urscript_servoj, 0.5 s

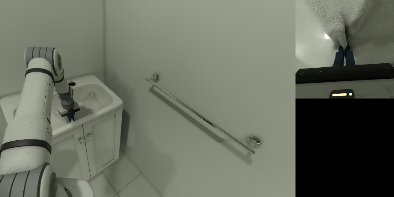R joints -17 66 84 0 30 -27, 630 178 716, 0 0 -100, 70 -71 0, 5. Torso joints 546. Camera -71 -216 1532, 78 -9 -62, 2 -99 16
servoj([-0.3032, 1.1570, 1.4666, -0.0022, 0.5180, -0.4749])
rq_move(243)
set_torso([0.546])

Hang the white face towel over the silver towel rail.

servoj([-0.2964, 1.0697, 1.5216, -0.0016, 0.5525, -0.4827])
rq_move(246)
